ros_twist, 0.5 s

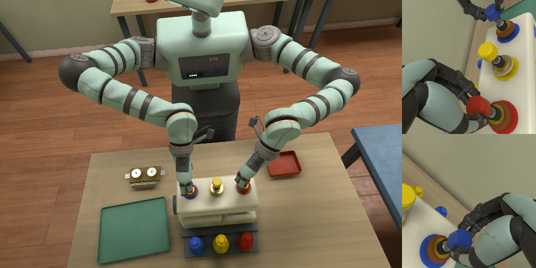R 566 -86 267, 0 -1 -100, 99 -13 0, 20, tips 13 23 104, 21 56 105, 6 56 105. L 567 83 267, -1 1 -100, -68 74 1, 20, tips 11 -22 104, 20 -55 106, 5 -55 105. Base. Camera 817 -31 903, -55 -1 -83, 7 100 -6

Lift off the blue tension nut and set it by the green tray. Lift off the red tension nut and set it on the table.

right_twist: {linear: {x: 0.000, y: -0.002, z: 0.001}, angular: {x: 0.01, y: 0.00, z: 2.10}}
right_gripper: {position: 0.006}
right_thumb: {thumb_x: 0.000, thumb_y: 0.000, thumb_z: 0.000}
right_index: {index_x: 0.000, index_y: 0.000, index_z: 0.000}
right_middle: {middle_x: 0.000, middle_y: 0.000, middle_z: 0.000}
left_twist: {linear: {x: -0.001, y: -0.004, z: 0.002}, angular: {x: 0.01, y: -0.01, z: 2.08}}
left_gripper: {position: 0.005}
left_thumb: {thumb_x: 0.000, thumb_y: 0.000, thumb_z: 0.000}
left_index: {index_x: 0.000, index_y: 0.000, index_z: 0.000}
left_middle: {middle_x: 0.000, middle_y: 0.000, middle_z: 0.000}
cmd_vel: {linear: {x: 0.000, y: 0.000}, angular: {z: 0.000}}
